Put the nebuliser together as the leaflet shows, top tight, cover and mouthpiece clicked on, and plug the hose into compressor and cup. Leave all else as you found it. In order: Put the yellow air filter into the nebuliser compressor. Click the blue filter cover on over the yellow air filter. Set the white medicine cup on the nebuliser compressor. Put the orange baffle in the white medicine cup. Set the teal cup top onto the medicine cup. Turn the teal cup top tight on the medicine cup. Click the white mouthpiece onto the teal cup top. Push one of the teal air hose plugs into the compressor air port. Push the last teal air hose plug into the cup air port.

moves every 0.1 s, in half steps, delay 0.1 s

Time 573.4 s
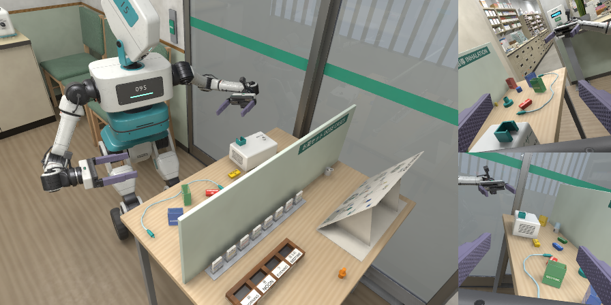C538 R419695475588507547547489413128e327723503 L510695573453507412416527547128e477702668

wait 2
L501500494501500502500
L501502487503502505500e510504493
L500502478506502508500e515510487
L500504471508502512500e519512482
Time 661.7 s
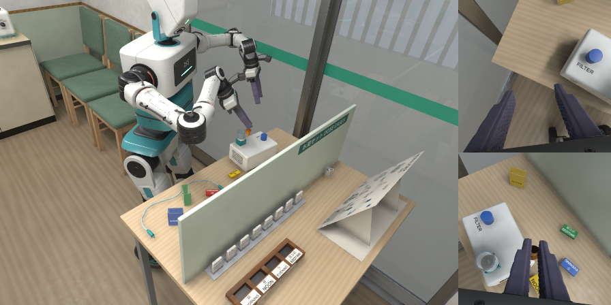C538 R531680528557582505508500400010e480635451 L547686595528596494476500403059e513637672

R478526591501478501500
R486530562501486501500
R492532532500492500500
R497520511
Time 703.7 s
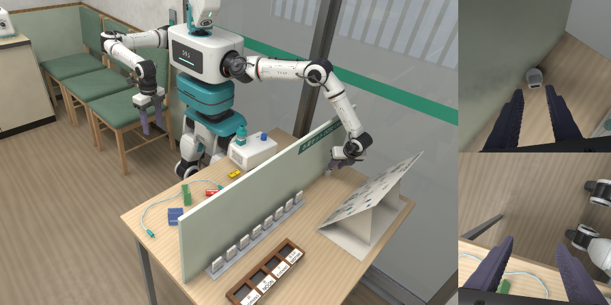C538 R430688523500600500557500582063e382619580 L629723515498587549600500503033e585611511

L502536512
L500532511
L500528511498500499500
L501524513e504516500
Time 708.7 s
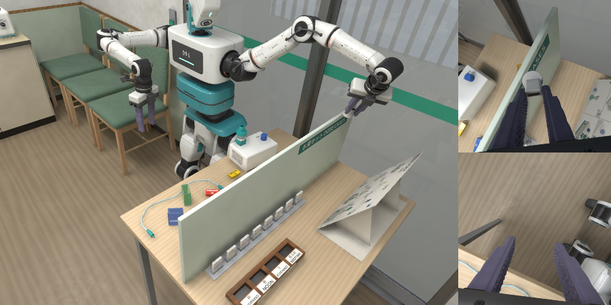C538 R422690530496600500545502589057e374619589 L622645503500584553597513481023e570577519

R418516570501460513500 L439496450499558528500
R419516568502460512496 L435498459494558525500
R416516569503460512500 L430496470489558526500e489468541
R416514569503460514496 L427498478487558525500
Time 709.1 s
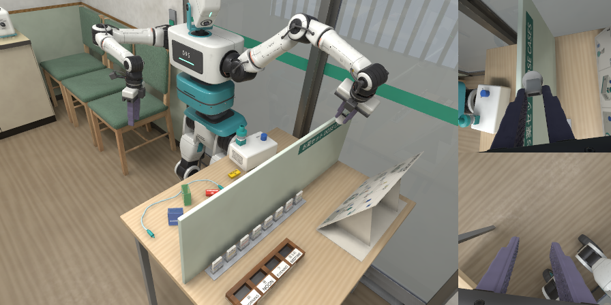C538 R402693546486599496512505599046e364619607 L607644489507584554571533438023e565574517

R419514568501460513500 L425500483485560524500
R418514565501460513496e482502608 L420500488484558523500e529490575
R418516565501460513500e492504612 L418500493484558523500e564522584
R420514566501460513497e501510616 L419500496482558523500e570538575
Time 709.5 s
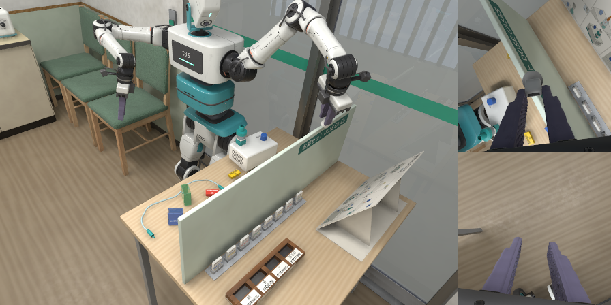C538 R383697560479597491481505598038e358621629 L590644485514591539530534411023e566569531

R426514562502462512500e509514612 L416502499480558522500e561546561
R433512556502466510500e516512600 L411502499480558522500e562560544
R450508542501476507500 L409502498481558520500e563576525
R468504525499484506500 L408504498481558520500e553572509
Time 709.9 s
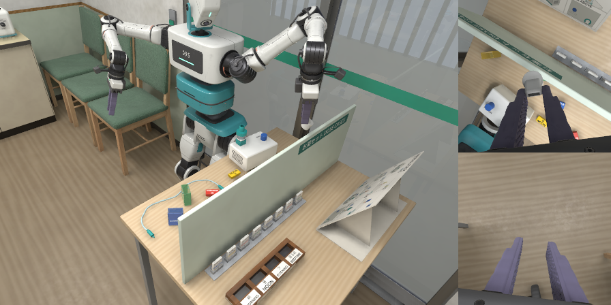C538 R367700574474595485454502589035e360623654 L572644484512597519482521404023e580579545

R485502511500492504500 L405504499482558521500e545572495
L402504500482558521500e536566487
L402506500482558523500e525554482
L400506499482558523500e518546477
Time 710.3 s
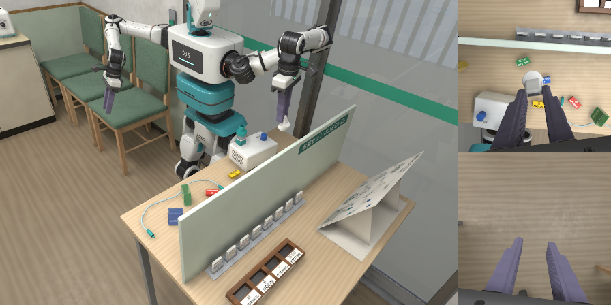C538 R363700577472595483448500585035e362624660 L551644484502600500440501420023e590594545

L399506498482558521500
L396508499482560521500
L392510498482560523500
L392510498482560523500
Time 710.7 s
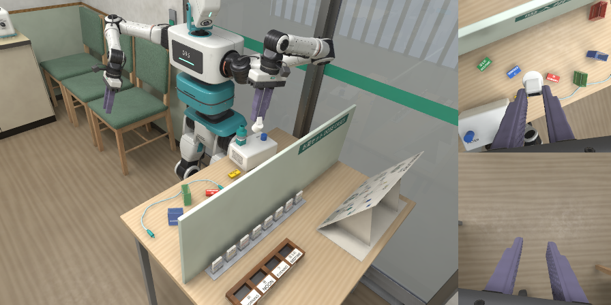C538 R363700577472595483448500585035e362624660 L529646484485598489413481455023e593603538

L392512498482558521500
L390514499482558521500
L386516502482558521500
L387518506482558521500
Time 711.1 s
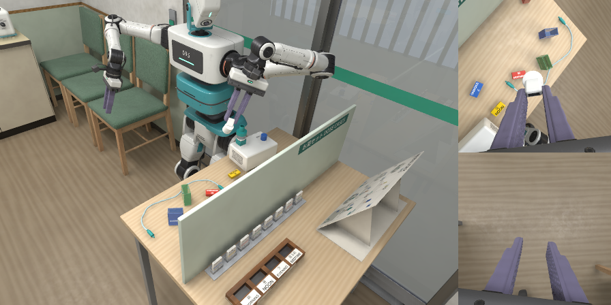C538 R363700577472595483448500585035e362624660 L505649483464592487407464500023e592612525

L388520509481556518500
L391524512480552516500
L394526520480548511500
L396528525480544507500
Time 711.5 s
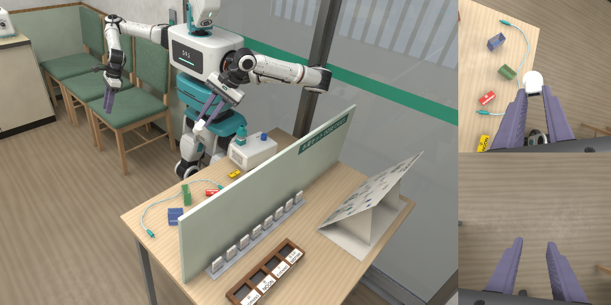C538 R363700577472595483448500585035e362624660 L481653485448585494421456543023e585618508

L401532529479540504500
L405534536478536501500
L408534543477530499500e381558423
L411536547476528494500e368550433
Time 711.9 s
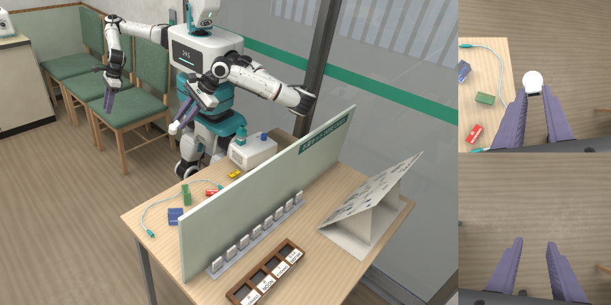C538 R363700577472595483448500585035e362624660 L459660492445583497441463572023e566631488

L413538550475526492500
L416538554474522489500
L422536556472518488500
L427534554474518489500
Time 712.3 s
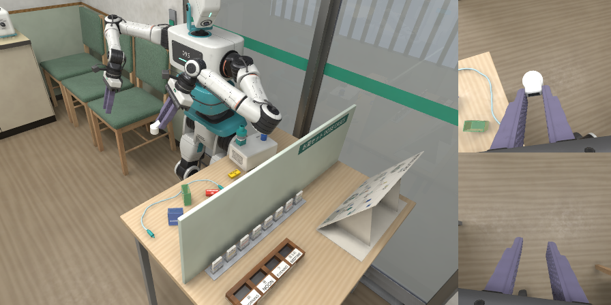C538 R363700577472595483448500585035e362624660 L440668502449586492455482587023e534641475

L442528545481514490500
L461520531486510492500
L480510516
hold
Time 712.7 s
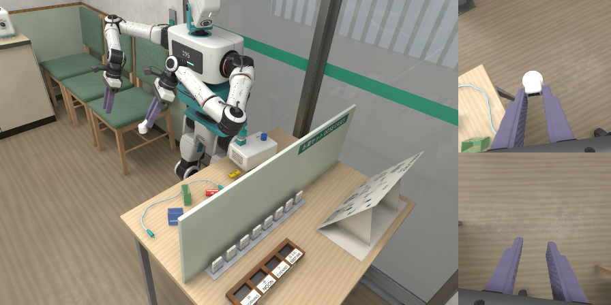C538 R363700577472595483448500585035e362624660 L427674512455588483463499593023e508642476

hold
hold
E499500
E485501
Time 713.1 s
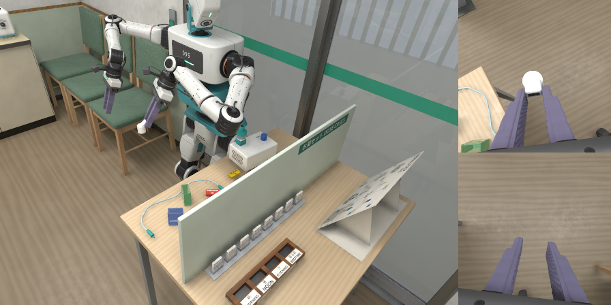C538 R363700577472595483448500585035e362624660 L426675512455588483464500593023e507642476

E460502
E427503
E396504
E370505
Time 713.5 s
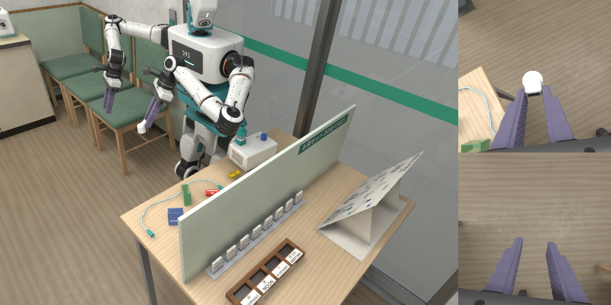C538 R363700577472595483448500585035e362624660 L426675512455588483464500593023e508642476

E354506
E347506
E351506
E365505
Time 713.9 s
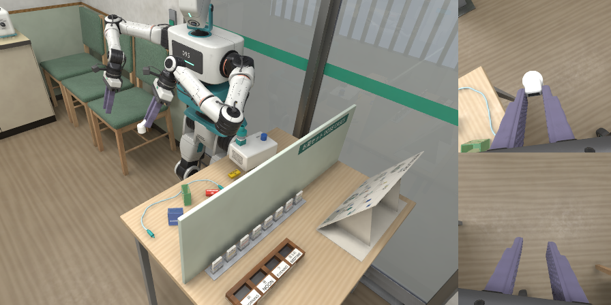C538 R363700577472595483448500585035e362624660 L426675512455588483464500593023e508642476

E389504
E421503
hold
hold
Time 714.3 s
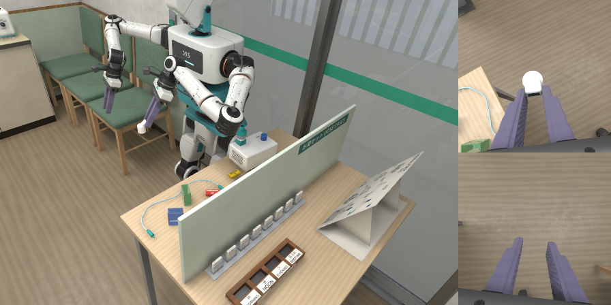C538 R363700577472595483448500585035e362624660 L426675512455588483464500593023e508642476

hold
hold
hold
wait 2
B502500499
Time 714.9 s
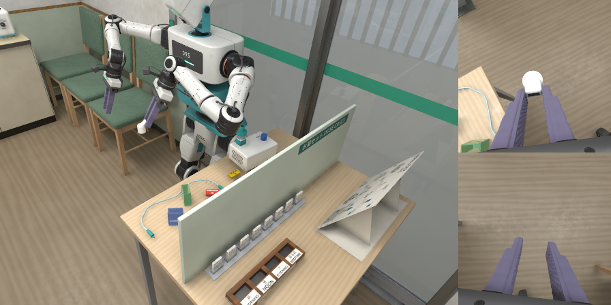C538 R363700577472595483448500585035e362624660 L426675512455588483464500593023e508642476

B508500496
B517500492
B528500486
B539499481
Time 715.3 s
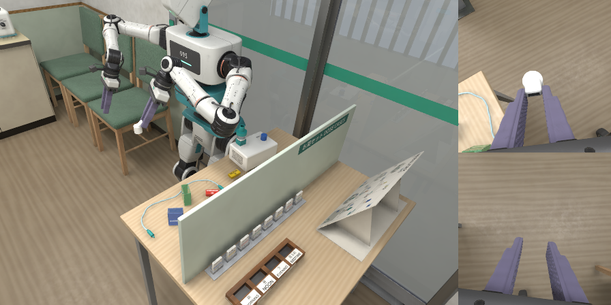C538 R359700576472594483450500586035e360624659 L422674510455588483466500594023e504642473

B548499477
R497502500 L496502499 B556499474
B561498471
B564498469
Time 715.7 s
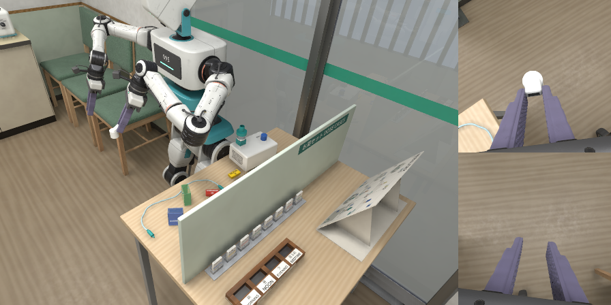C538 R341700570471595486456500590035e350624654 L399674500454588487472500596023e480642459

L499500502 B566498468
B566498468
B564498469
B559498471
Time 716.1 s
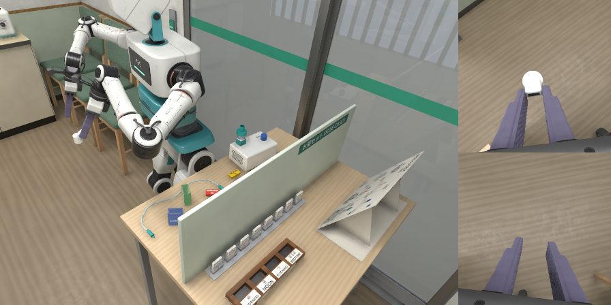C538 R318700565470595489465500594035e334624648 L368675490453588492482500598023e445642441

B554499473
B547499477
B538499481
R501500498 B528499486
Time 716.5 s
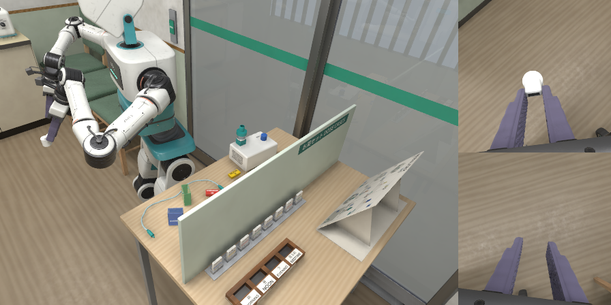C538 R300700563469595491472500596035e321624644 L345675484453588495489500599023e414642428

L504498501499500502500 B517500491
R502498501 B507500497
B500500503
B498500508
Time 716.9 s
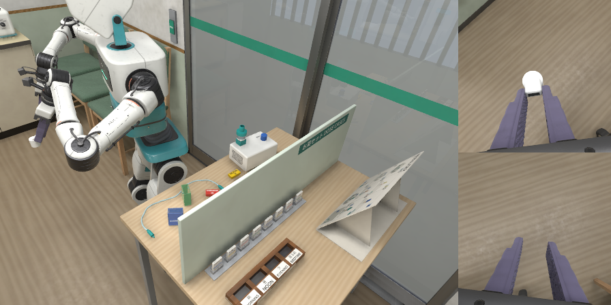C538 R293701562469595492474500597035e316624642 L336675482452588496492500600023e403643424

B498500512
B498500517
B498500523
R501500498 L501500498 B497500528
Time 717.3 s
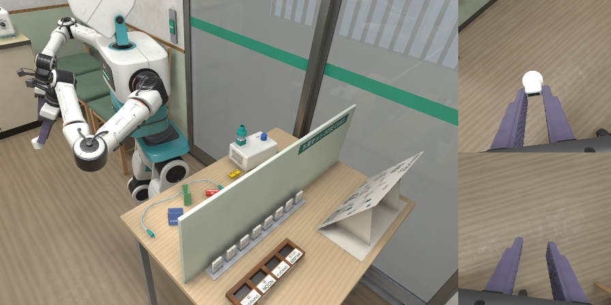C538 R294700558469595490470500595035e313624639 L340675479452588494487500599023e409643424

R501500498 L501500498 B496500532
B495500537
B495500542
B494500546
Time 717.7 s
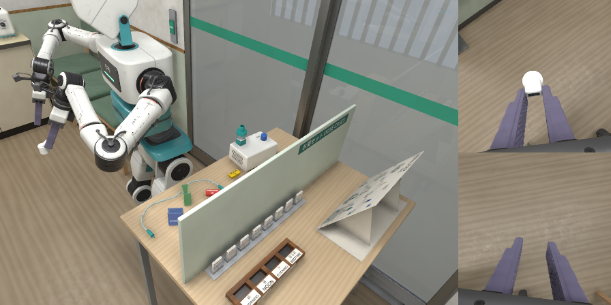C538 R296700545470595487460500592035e307624629 L350675472453588489477500597023e423643424

B494500550
R501500498 B493499554
B492499558
B492500562
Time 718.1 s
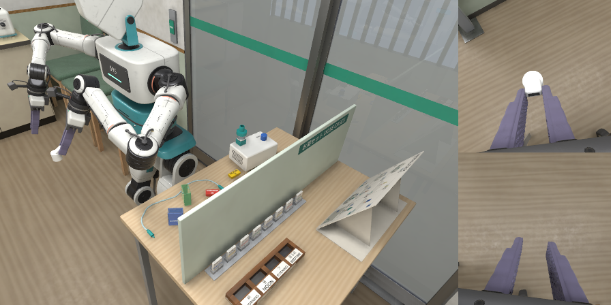C538 R301701527473595483446500584035e299624612 L365675464455588482462500593023e444643428

L503500500 B492500566
B491499569
B490499572
B490499575
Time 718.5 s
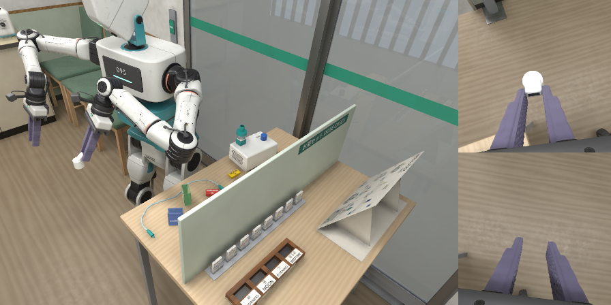C538 R311701506477595478430500572035e292624589 L388675457460588473444500583023e471643437

B490500577
B490500579
B490499581
B489499583
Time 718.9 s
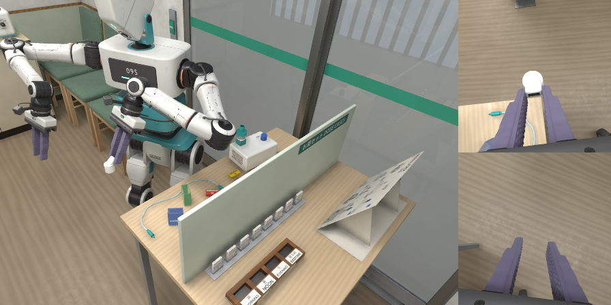C538 R329701484483595473415500553035e290624561 L415675454467588464426500568023e500643455

R500500500 B489499584
B489499585
B489499585
B489499586
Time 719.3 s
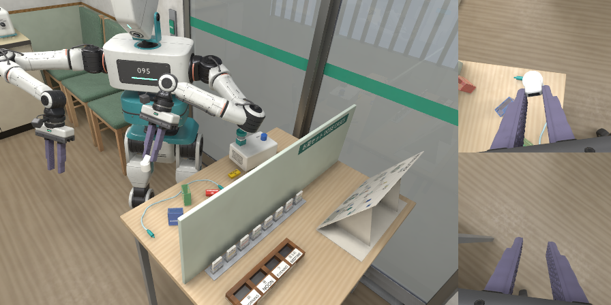C538 R353701466490595469405500530035e296624531 L443675459477588457411500546023e526643481

B489499586
B489499586
B489499585
B489499584
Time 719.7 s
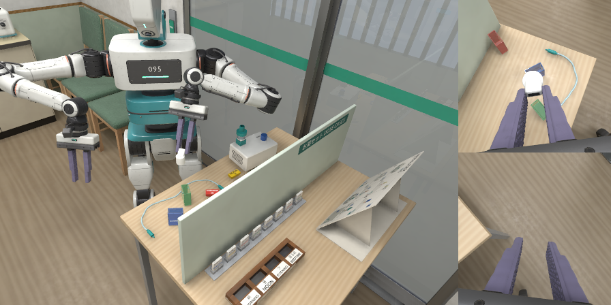C538 R381701454499595468400500504035e310624502 L470675471489588453402500522023e544643514

B489499583
B489499582
B490500580
B490500578
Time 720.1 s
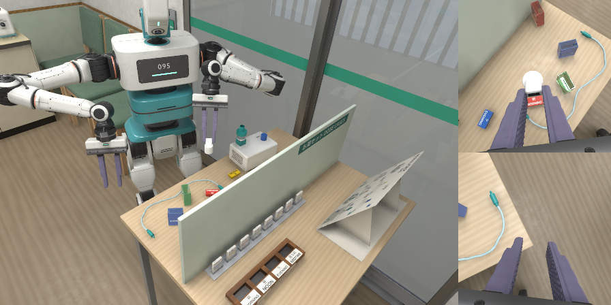C538 R411701450507595468402500479035e329624479 L492675489501587452400500497023e553643550

B490499576
B490499573
B491499570
B492500567
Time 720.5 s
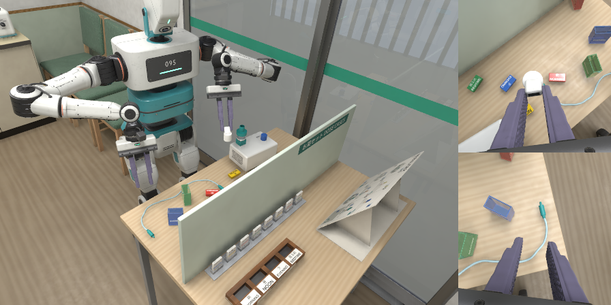C538 R437700454514595471410500457035e352624462 L508675510512587453403500474023e554643583

B492500564
B492499561
B492499557
R498500499 B493500552
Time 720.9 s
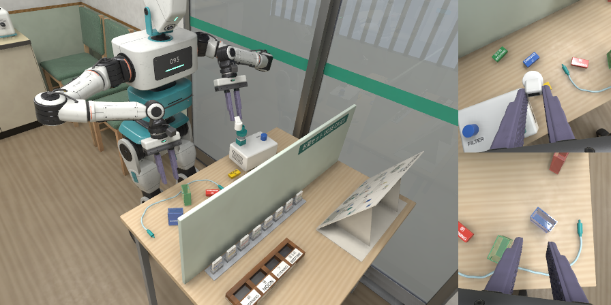C538 R457700460518595473418500443035e374624453 L517675528520588456409500458023e548643611

B494500548
L501500499 B495500544
B495500539
R499500498 B495500534
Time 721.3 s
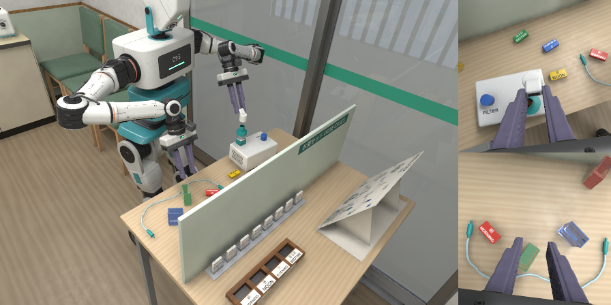C538 R474700469523595477429500430035e392624449 L522675545527588460417500444023e540643631

B496500530
B497500525
R500500500 B498500520
L499500498 B498500515
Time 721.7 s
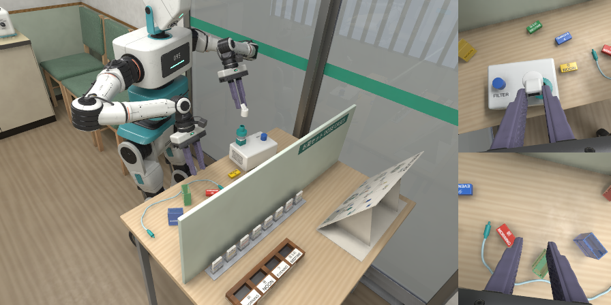C538 R482700474525595479435500424035e402624447 L523675555530588462423500437023e533643643

R497500499 B498500510
hold
hold
hold
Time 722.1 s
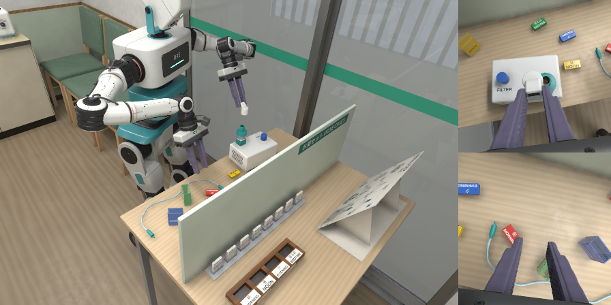C538 R483700476525595479437500422035e406624447 L523674558531588463424500435023e531643647

hold
L500500500
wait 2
L498512489500504500500
L496524479500506500500
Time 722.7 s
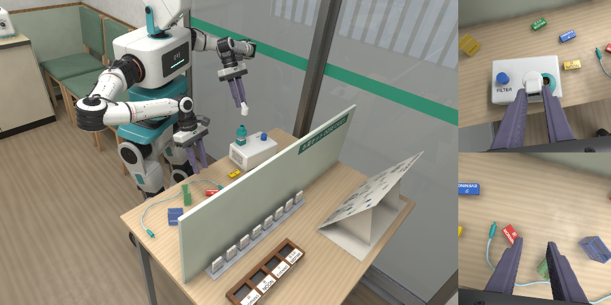C538 R483700476525595480437500422035e406624447 L523675558531588463424500435023e531643646

L494534473500508500500
L492538474500508500500
L495536482499506498500
L499530491
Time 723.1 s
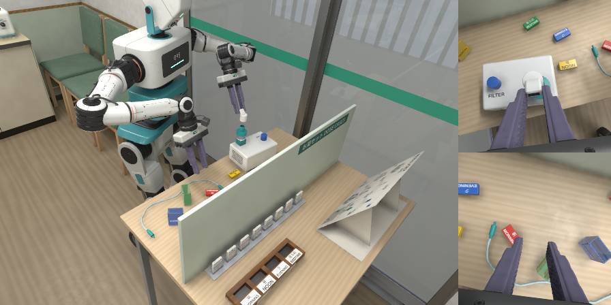C538 R483700476525595480437500423035e406624447 L522681552529588462421500439023e531646643

L498518497
hold
L500500500
hold
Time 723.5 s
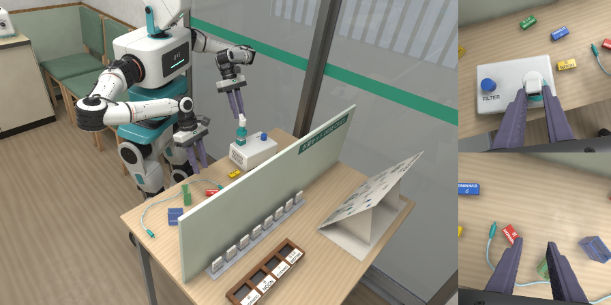C538 R483700476525595480437500422035e406624447 L522686551529587461420500440023e530649644

hold
L501504502500502500500
L501510502
L500512500
L500512500
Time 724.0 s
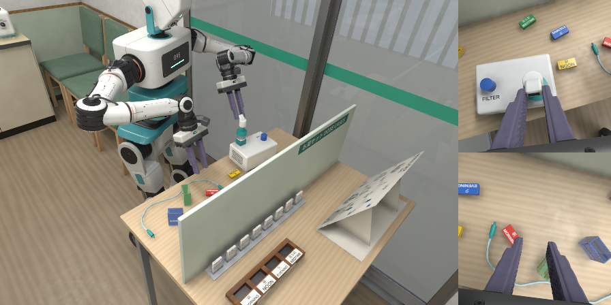C538 R483700476525595480437500422035e406624447 L522687551529587461419500441023e530649644

L498512501
L500516500
L500522500
L500502500
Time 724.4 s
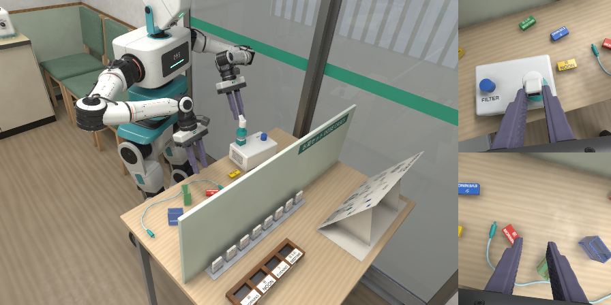C538 R483700476525595479437500422035e406624447 L522687551530586460419500441023e529650645

hold
L503502498501500502500
hold
hold
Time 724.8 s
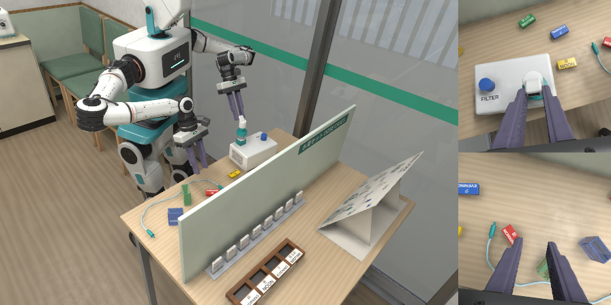C538 R483701476525595480437500423035e406624447 L522688551529587461419500441023e529650644

hold
L500500500
L500504500501500502500
L500508500
L500508500
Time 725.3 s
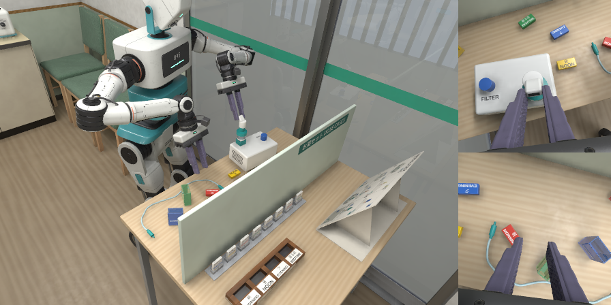C538 R483700476525595480437500422035e406624447 L522688551529587461419500441023e529650645

L499510503
hold
L500508500
L500508500
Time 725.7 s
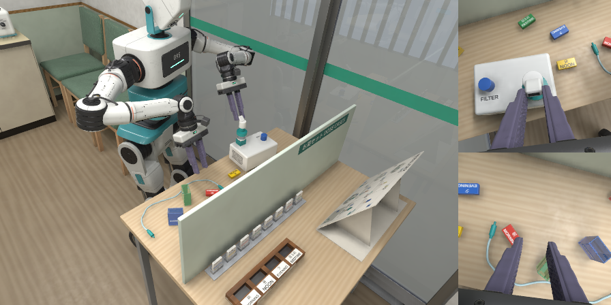C538 R483700476525595479437500422035e406624447 L522688551529587460419500441023e529650645

L501508502
hold
L500508500
L499510498503500501500
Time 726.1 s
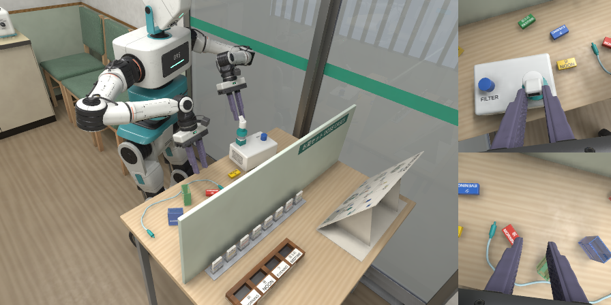C538 R483700476525595479437500423035e406624447 L522688551529587460419500441023e529650645

hold
L498508501
hold
hold
hold
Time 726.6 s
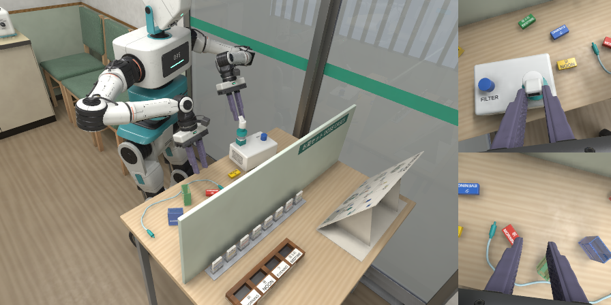C538 R483700476525595479437500422035e406624447 L522688551530587460419500441023e529650645

L499510503
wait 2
L499510503
L501510504
hold
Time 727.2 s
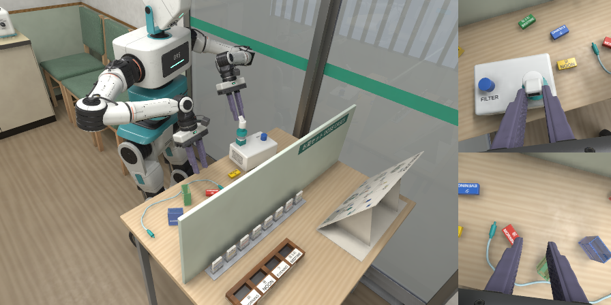C538 R483700476525595479437500422035e406624447 L522688551530587460419500441023e529651645

L504510502
hold
L503510501
L502510499
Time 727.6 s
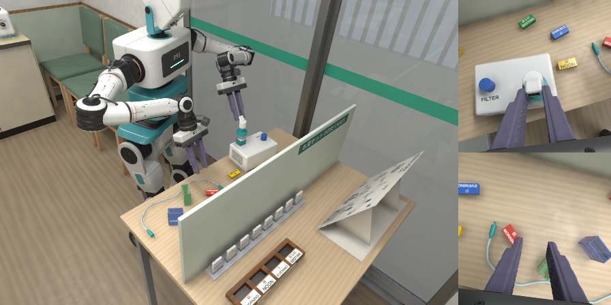C538 R483700476525595479437500423035e406624447 L522688551529587460419500441023e529651646

L503510498
L502510496
L501508497
L498508497
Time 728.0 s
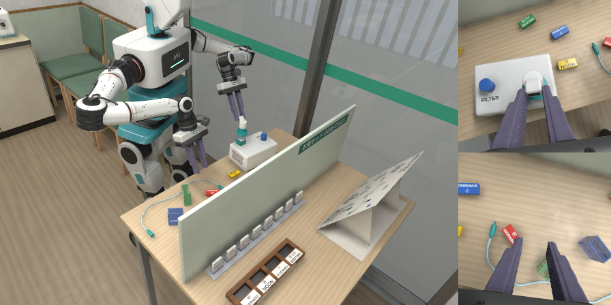C538 R483700476525595479437500422035e406624447 L522688551529587460419500441023e529650645

hold
L497510499
L496510501
L494508502
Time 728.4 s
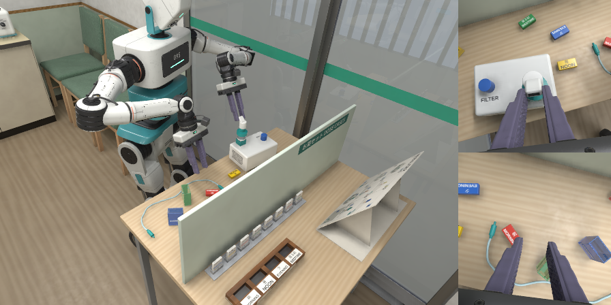C538 R483700476525595479437500422035e406624447 L522688551530587461419501441023e529651644

L495508503
L495510503
L496510505
hold
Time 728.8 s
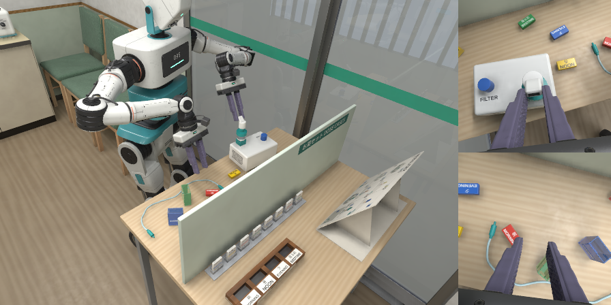C538 R483700476525595479437500422035e406624447 L521688551530587460419500441023e529651644

L501508502502498503500
L500510500
hold
hold
